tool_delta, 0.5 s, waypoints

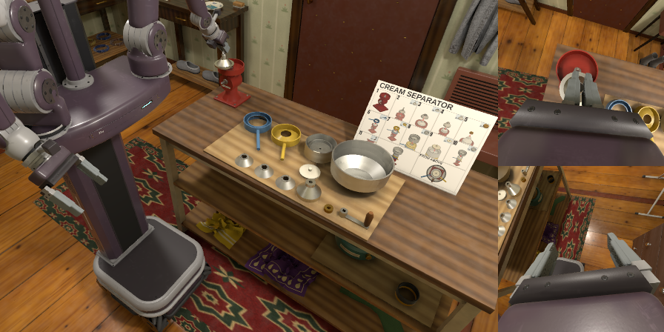R -377 623 572, 66 73 -16, -23 0 -97, 94. L -97 653 1467, 35 76 54, 84 0 -54, 11. Base. Camera 933, 1 68 74, 100 -1 0

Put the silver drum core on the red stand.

R500500500500500500500 L502499500501500500489 B500500500
